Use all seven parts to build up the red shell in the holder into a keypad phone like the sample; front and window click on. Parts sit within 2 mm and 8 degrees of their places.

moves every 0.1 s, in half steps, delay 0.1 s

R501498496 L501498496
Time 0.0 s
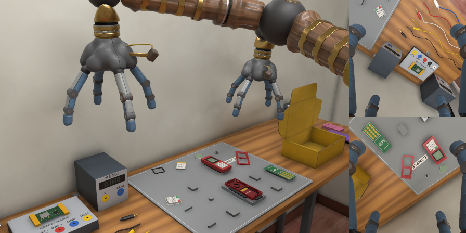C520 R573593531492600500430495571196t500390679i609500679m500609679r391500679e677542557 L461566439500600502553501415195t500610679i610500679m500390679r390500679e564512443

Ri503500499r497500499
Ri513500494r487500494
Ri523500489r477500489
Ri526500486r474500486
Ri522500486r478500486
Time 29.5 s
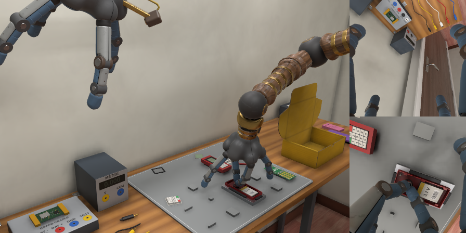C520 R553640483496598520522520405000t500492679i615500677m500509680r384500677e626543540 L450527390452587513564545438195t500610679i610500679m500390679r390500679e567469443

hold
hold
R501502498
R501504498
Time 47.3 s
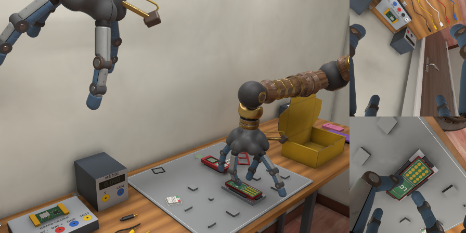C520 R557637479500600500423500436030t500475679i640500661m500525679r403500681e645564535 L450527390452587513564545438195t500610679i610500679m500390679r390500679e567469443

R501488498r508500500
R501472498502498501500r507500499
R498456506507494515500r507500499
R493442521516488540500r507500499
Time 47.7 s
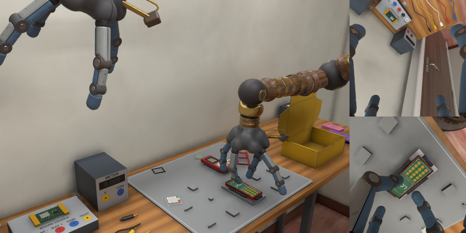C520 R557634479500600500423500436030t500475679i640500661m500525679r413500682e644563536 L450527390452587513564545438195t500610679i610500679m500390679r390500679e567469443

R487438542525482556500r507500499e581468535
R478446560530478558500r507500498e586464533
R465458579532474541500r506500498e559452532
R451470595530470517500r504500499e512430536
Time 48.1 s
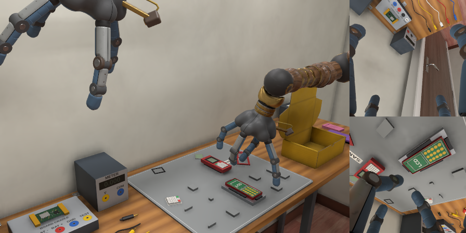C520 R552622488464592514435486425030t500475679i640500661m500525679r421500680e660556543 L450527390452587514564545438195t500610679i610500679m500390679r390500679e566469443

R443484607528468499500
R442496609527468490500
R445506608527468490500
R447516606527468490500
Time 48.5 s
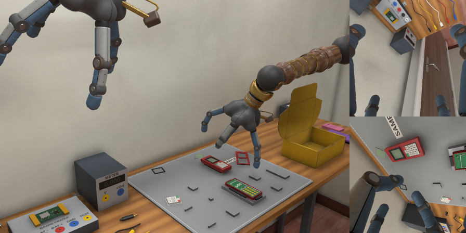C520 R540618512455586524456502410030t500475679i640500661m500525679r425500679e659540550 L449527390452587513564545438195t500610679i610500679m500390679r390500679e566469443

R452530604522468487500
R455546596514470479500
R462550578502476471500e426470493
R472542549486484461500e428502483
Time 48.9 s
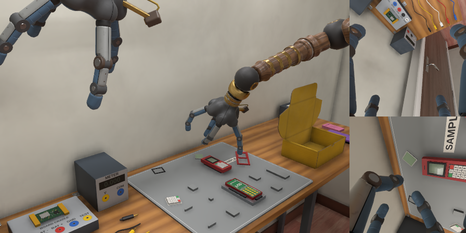C520 R529625535459587526480520404030t500475679i640500661m500525679r425500679e649527552 L450527390452587513564545438195t500610679i610500679m500390679r390500679e566469443

R481534529478490456500e427534472
R487536519475490457500e415534465
R492542512477490462500
R494542506481490470500
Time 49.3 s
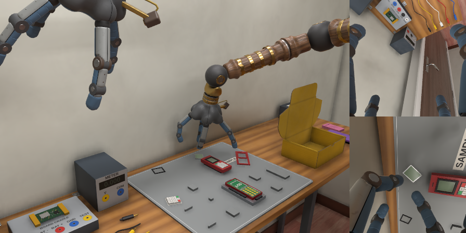C520 R525635544487599509496509400030t500475679i640500661m500525679r425500679e633530548 L450527390452587513564545438195t500610679i610500679m500390679r390500679e566469443

R497534501491494484500
R501522498
R503508499
hold
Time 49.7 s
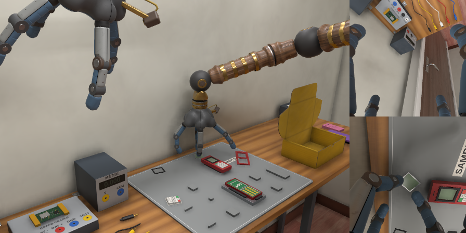C520 R525643545501600500501500400030t500475679i640500661m500525679r425500679e623535542 L450527390452587513564545438195t500610679i610500679m500390679r390500679e567469443

hold
R499498496500500500500
hold
Rt500498500m500503500
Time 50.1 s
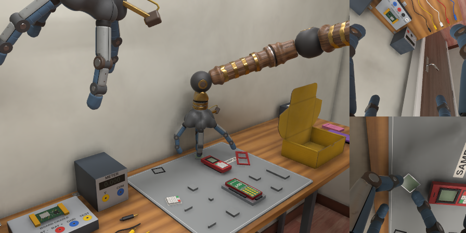C520 R525643545500600500501500400030t500475679i640500661m500525679r425500679e623535542 L450527390452587513564545438195t500610679i610500679m500390679r390500679e567469443

hold
Rm500502500
hold
hold
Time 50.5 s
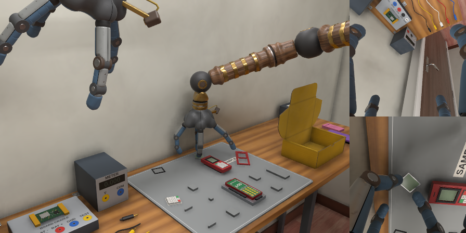C520 R525643545500600500501500400034t500473679i640500661m500527679r425500679e623535542 L450527390452587513564545438195t500610679i610500679m500390679r390500679e567469443

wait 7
R501496498
hold
hold
R505484493
R505476491
R505492493
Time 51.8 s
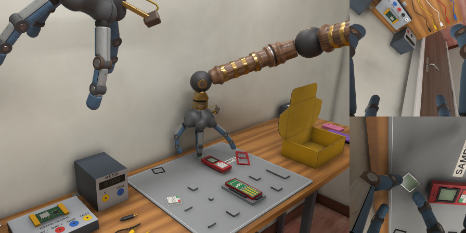C520 R525642544500600500501500400035t500473679i640500661m500527679r425500679e623535542 L450527390452587513564545438195t500610679i610500679m500390679r390500679e567469443

R502514494
R501516496
hold
hold
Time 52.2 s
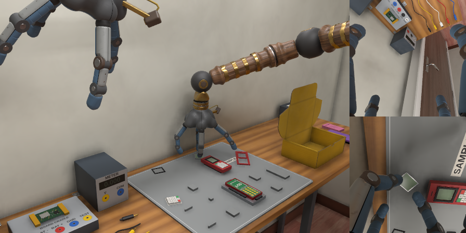C520 R525643544500600500501500400035t500473679i640500661m500527679r425500679e623535542 L450527390452587513564545438195t500610679i610500679m500390679r390500679e567469443

hold
R501504498
R501512498500502500500
R501512496e488506492
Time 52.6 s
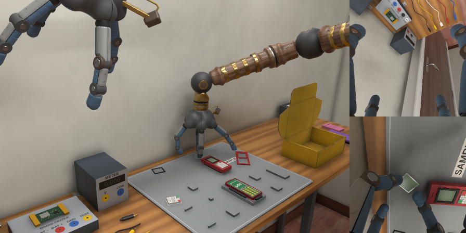C520 R525644544500600500501500400035t500473679i640500661m500527679r425500679e623536542 L450527390452587513564545438195t500610679i610500679m500390679r390500679e567469443

R501506496
hold
R501500496
hold
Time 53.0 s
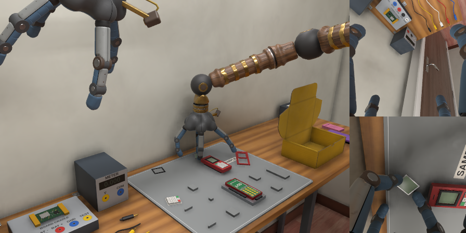C520 R525646544500600500500500400035t500473679i640500661m500527679r425500679e623536541 L450527390452587513564545438195t500610679i610500679m500390679r390500679e567469443

hold
Rt500504500m500497500
hold
Rt500504500
Rt500504500m500497500
Rt500504500m500497500
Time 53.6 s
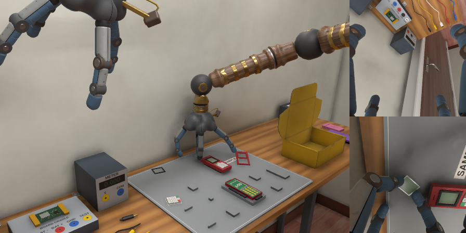C520 R525646544500600500500500400028t500477680i640500661m500525679r425500679e623536541 L450527390452587513564545438195t500610679i610500679m500390679r390500679e567469443

Rt500504500m500497500
Rt500504500m500497500
Rt500505500
Rt500505499m501497500
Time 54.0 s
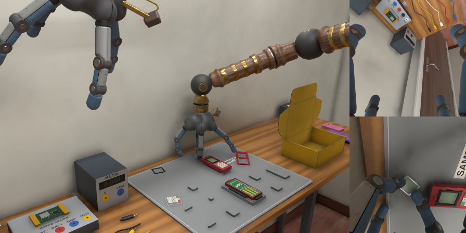C520 R525646544500600500500500400022t500482680i640500661m500523680r425500679e623536541 L450527390452587513564545438195t500610679i610500679m500390679r390500679e567469443

Rt500505499
Rt500507497m501497500
Rt500508496
hold
hold
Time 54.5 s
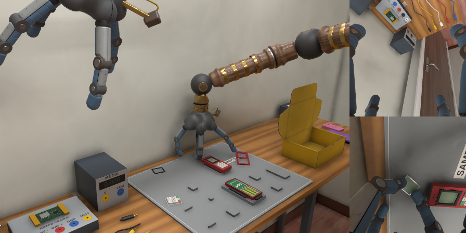C520 R525646544500600500500500400020t500484680i640500661m500523681r425500679e623536541 L450527390452587513564545438195t500610679i610500679m500390679r390500679e567469443

R501500496
hold
R502498494
R504484495500498500500t500500499
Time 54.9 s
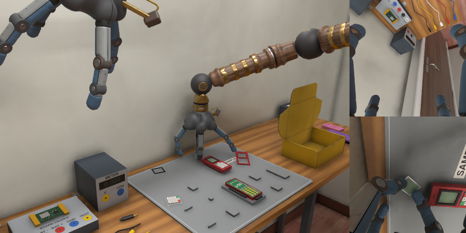C520 R525645544500600500500500400020t500485680i640500661m501524682r425500679e623536542 L450527390452587513564545438195t500610679i610500679m500390679r390500679e567469443

R504466495503496503500
R505454491512494515500
R509448486520492528500t500500499m500496499
R513450481526492535500t500501499e569470533
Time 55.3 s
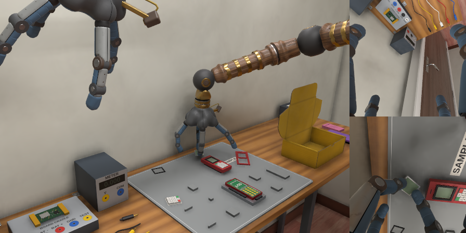C520 R525640543495600504503504400020t500484679i640500661m501524682r425500679e627533545 L449527390452587513564545438195t500610679i610500679m500390679r390500679e567469443

R514456478527492537500t500503499e560466528
R515466471527492537500e561486520
R515470469527492537500e564512512
R524458445521484524500
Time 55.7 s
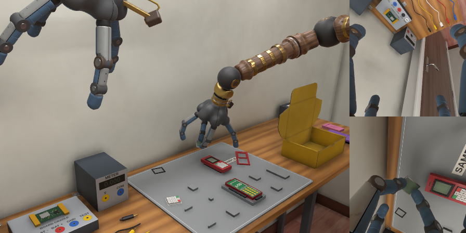C520 R528630540468592523505525403020t500484679i640500661m501523682r425500679e643527551 L450527390452587513564545438195t500610679i610500679m500390679r390500679e566469443

R538444418513476507500
R545448399510472497500
R549464392507472492500
R551482387506470489500
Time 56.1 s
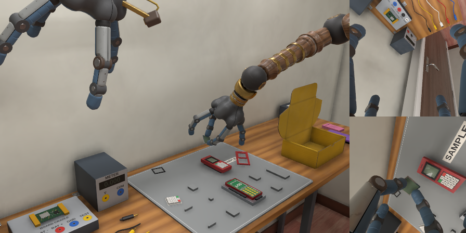C520 R534619524454585526517537409020t500484679i640500661m501524682r425500679e651523554 L450527390452587513564545438195t500610679i610500679m500390679r390500679e566469443

R553498387506470489500
R551518388504470489500
R548534394500472483500
R536540417492478468500e447510487
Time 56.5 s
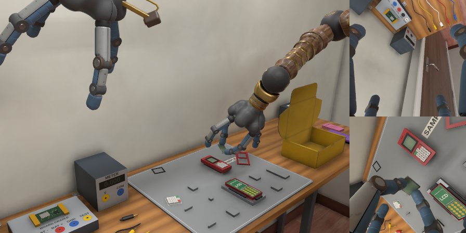C520 R546619499455587520539539417020t500484679i640500661m501524682r425500679e647522553 L450527390452587513564545438195t500610679i610500679m500390679r390500679e566469443

R519538447487486453500e449530482
R509538463483488447500e454552475
R508542473483490452500e452546474
R505546480486492461500
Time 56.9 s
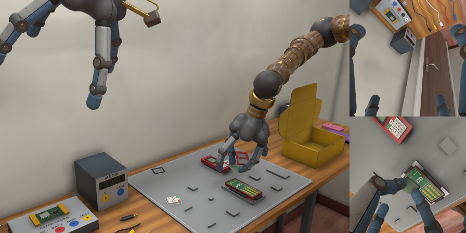C520 R552628485481598508559517421020t500484679i640500661m501524682r425500679e637529549 L450527390452587513564545438195t500610679i610500679m500390679r390500679e566469443

R502538488492494476500
R502528494
R503514499
hold
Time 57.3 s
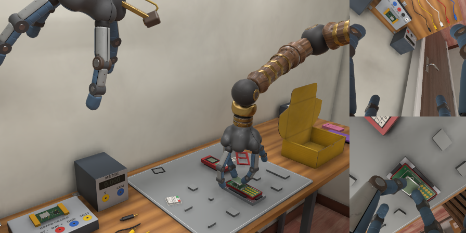C520 R553637483500600500564500423020t500484679i640500661m501524682r425500679e629533545 L450527390452587513564545438195t500610679i610500679m500390679r390500679e567469443

hold
hold
hold
hold
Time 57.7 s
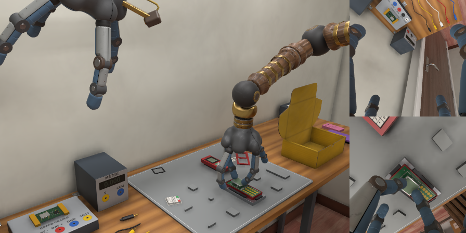C520 R553637483500600500564500423020t500484679i640500661m501524682r425500679e630534545 L450527390452587513564545438195t500610679i610500679m500390679r390500679e567469443

Rt500502500r493500500
hold
Rt500503499r493500500
Rt500504498r493500499
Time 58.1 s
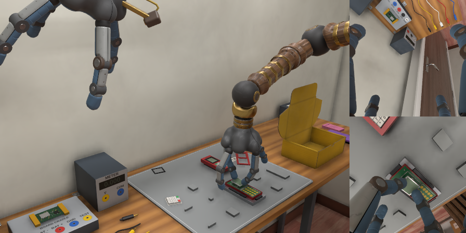C520 R553637483500600500564500423020t500484680i640500661m501524682r420500679e630534545 L450527390452587513564545438195t500610679i610500679m500390679r390500679e567469443

Rt500504497m500496499r493500499
Rt500504497r493500499
Rr493500499
Rt500502498m500495499r493500499
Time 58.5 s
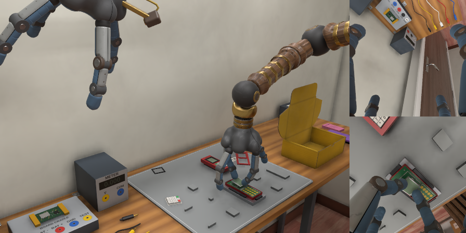C520 R553637483500600500564500423020t500486678i640500661m501525683r412500678e630534545 L450527390452587513564545438195t500610679i610500679m500390679r390500679e567469443

Rt500501499m500496499r493500499
hold
hold
R500500500494506500500
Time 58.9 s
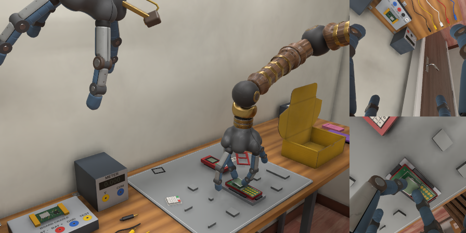C520 R553637483500600500564500423019t500486678i640500661m501524684r405500677e630534545 L450527390452587513564545438195t500610679i610500679m500390679r390500679e567469443

R499500504490510499500
R499504504
R500506500498502499500
R501508496
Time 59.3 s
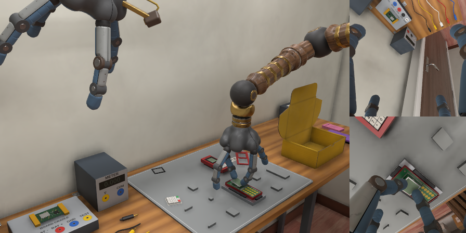C520 R553638484501600495560496420019t500486678i640500661m501524684r405500677e632535546 L450527390452587513564545438195t500610679i610500679m500390679r390500679e567469443

R501510496
R501510498
R501508498t500500501r493500498
Rt500502500
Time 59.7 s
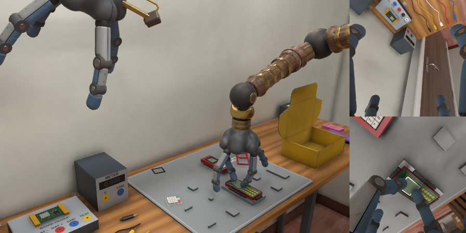C520 R553640483501600495560495420020t500484679i640500661m501523683r405500677e632536545 L450527390452587513564545438195t500610679i610500679m500390679r390500679e567469443

Rt500504499r493500498
Rt500505499r493500498
Rt500506499r493500498
Rt500506498r493500498
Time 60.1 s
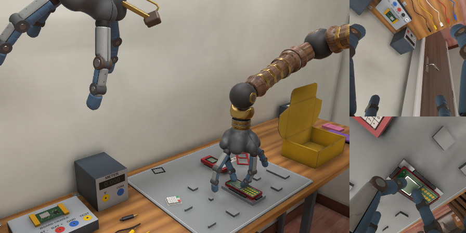C520 R553640483501600495560495420019t500484680i640500661m501523683r396500675e632537545 L450527390452587513564545438195t500610679i610500679m500390679r390500679e567469443

hold
hold
hold
hold
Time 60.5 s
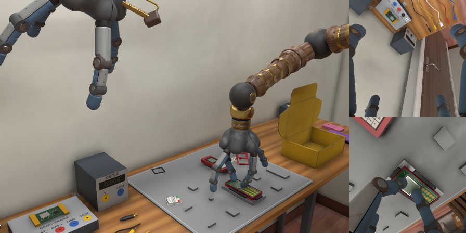C520 R553640483501600495560495420019t500485680i640500661m501524683r390500673e632537545 L450527390452587513564545438195t500610679i610500679m500390679r390500679e567469443

hold
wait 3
Rt500499499r494500498
R501504498t500500499m500499500r497500499
R501500498t500501500m500501500r501500500
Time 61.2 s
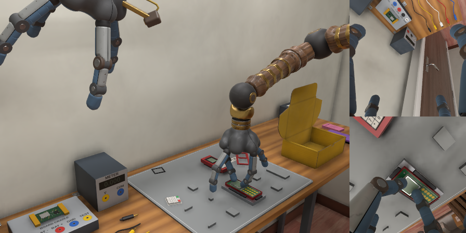C520 R553640483501600495560495420019t500484680i640500661m501523683r388500672e632537545 L450527390452587513564545438195t500610679i610500679m500390679r390500679e567469443

R501498498t500500501m500502500
R501496498t500499500m500502500
Rm500502500
Ri502500499m500498499r490500499
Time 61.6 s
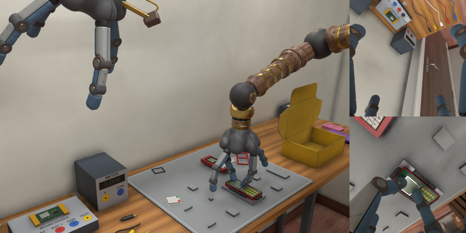C520 R553640484501600495560496420021t500484680i640500661m501525683r390500673e632536545 L450527390452587513564545438195t500610679i610500679m500390679r390500679e567469443

Ri504500498m499494498r482500496
Rt500501499m499492497r473500490
R501498498i503500499m499493497r482500492
Ri501500500m500495498r485500491
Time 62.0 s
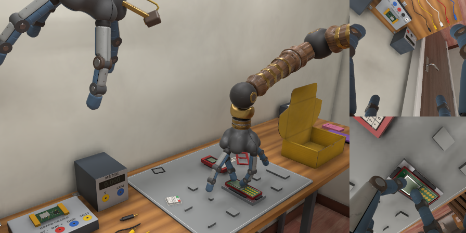C520 R553640484501600495560496420016t500484680i644500658m500519681r368500667e632536545 L450527390452587513564545438195t500610679i610500679m500390679r390500679e567469443

Rt500501500i501500499r491500494
Rt500497500m500502499r492500495
Rt500491500i501500499m500508500
Rm500508500
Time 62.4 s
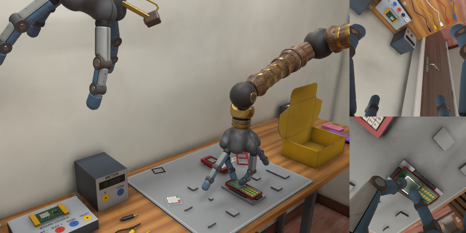C520 R553640484501600495560496420012t500484679i645500658m500516679r356500659e632536545 L450527390452587513564545438195t500610679i610500679m500390679r390500679e567469443

hold
Rm500503500r498500498
hold
R501496496r497500497
R501486496
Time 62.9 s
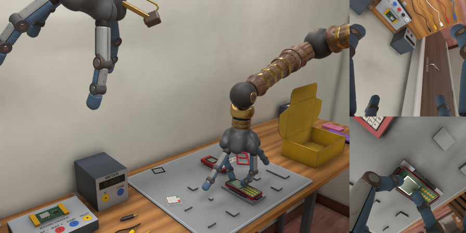C520 R553640484501600495560496420029t500476679i646500657m500524679r356500660e632536545 L450527390452587513564545438195t500610679i610500679m500390679r390500679e567469443

R501478498
R501484498r496500496
hold
hold
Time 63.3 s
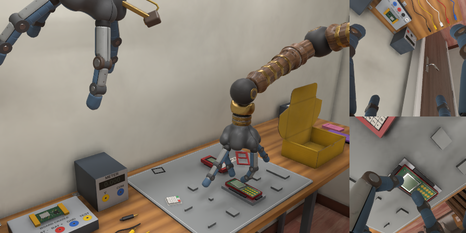C520 R553637484500600495560496420029t500476679i646500657m500524679r357500660e632535546 L450527390452587513564545438195t500610679i610500679m500390679r390500679e567469443

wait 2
R503504491506496502500
R505512487510490501500
R504514489
R502512494
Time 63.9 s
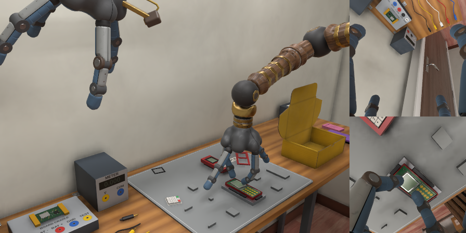C520 R553638482500600499563499422029t500476679i646500657m500524679r357500660e630535545 L450527390452587513564545438195t500610679i610500679m500390679r390500679e567469443

R501508498
R501504498
hold
hold
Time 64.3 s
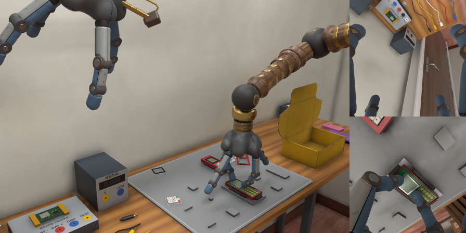C520 R554640482500600500564500423029t500476679i646500657m500524679r357500660e630536545 L450527390452587513564545438195t500610679i610500679m500390679r390500679e567469443

hold
R501500498
hold
Rt500505500m500495500r497500498
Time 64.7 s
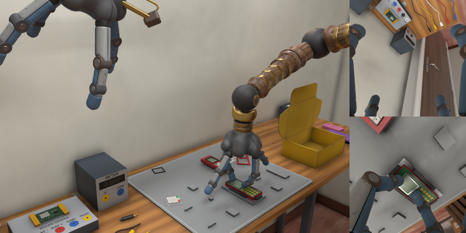C520 R554640482500600500564500423029t500476679i646500657m500524679r357500660e630536545 L450527390452587513564545438195t500610679i610500679m500390679r390500679e567469443

hold
Rt500505500m500495500
Rt500502499m500497499r499500499
Rt500503498i496500503m500495497r504500503
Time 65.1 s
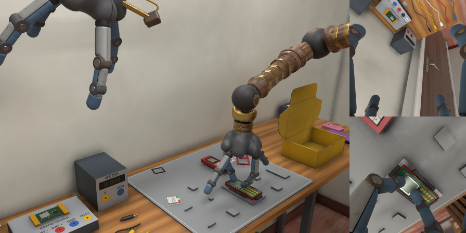C520 R554641482500600500564500423021t500480679i646500657m500521680r354500658e630536545 L450527390452587513564545438195t500610679i610500679m500390679r390500679e567469443

Ri495500504r507500506
Ri495500504r507500506
Ri496500503r506500505
Ri497500503r505500504
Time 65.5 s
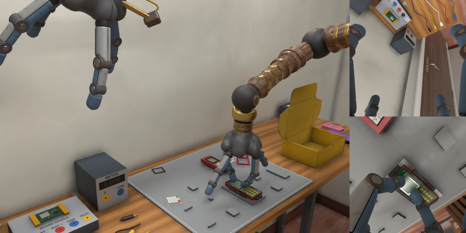C520 R554641482500600500564500423021t500480679i642500660m500520679r360500662e630536545 L450527390452587513564545438195t500610679i610500679m500390679r390500679e567469443

Ri497500503r504500503
Ri497500503
Ri495500504r502500501
hold
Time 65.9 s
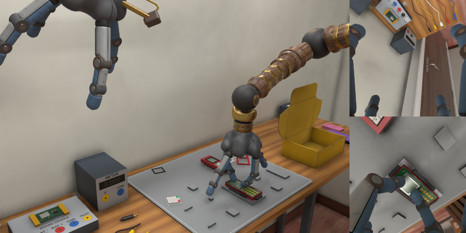C520 R554641482500600500564500423021t500480679i638500664m500520679r365500666e630536545 L450527390452587513564545438195t500610679i610500679m500390679r390500679e567469443

hold
hold
R503498499
hold
hold
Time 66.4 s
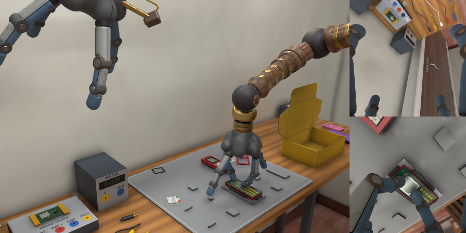C520 R554640482500600500564500423021t500480679i635500666m500520679r366500667e630536545 L450527390452587513564545438195t500610679i610500679m500390679r390500679e567469443

hold
R501500498
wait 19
Rt500501499i502500498m500497498r497500498
Rt500498499i507500494m500501499r492500494
Rt500496500i511500491m500503500r489500492
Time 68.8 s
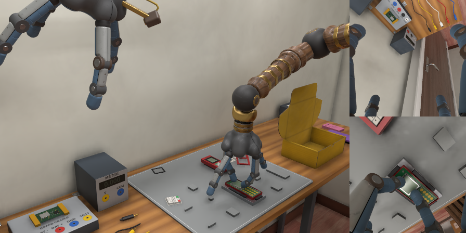C520 R554641482500600500564500423022t500480679i635500666m500521679r365500666e630536545 L450527390452587513564545438195t500610679i610500679m500390679r390500679e567469443

Rm500504500r491500493
hold
R501496496
R501486496
